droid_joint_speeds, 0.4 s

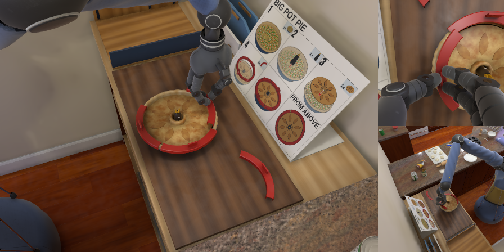R joints -32 127 10 98 -58 27 -26, 690 -659 130, 0 0 -100, -83 56 0, 0, tips 0 -11 176, 15 10 178, -15 12 178. Torso joints 623. Base. Camera 113 -999 819, 51 36 -78, 58 -81 0

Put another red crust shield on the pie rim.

[-0.04, 0.01, 0.01, -0.04, 0.01, 0.01, 0.02, 1.00, 0.000, 0.000, 0.000, 0.000, 0.000, 0.000, 0.000, 0.000, 0.000, 0.000, 0.000, 0.000, 0.000]
